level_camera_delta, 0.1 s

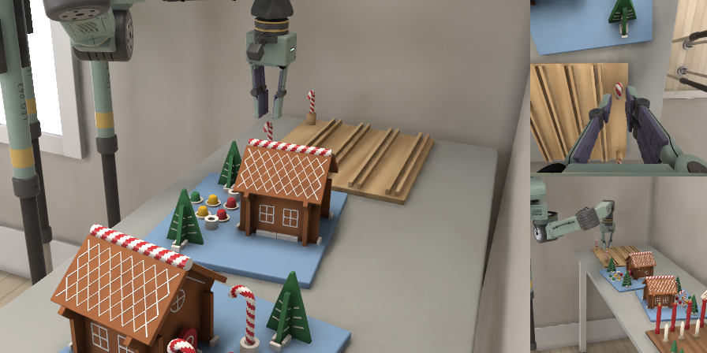R 20 348 1124, 1 100 3, -91 0 41, 22. Base. Camera 474, 1 40 91, 100 -3 0

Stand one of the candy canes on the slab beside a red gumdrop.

R500506501 B500500500
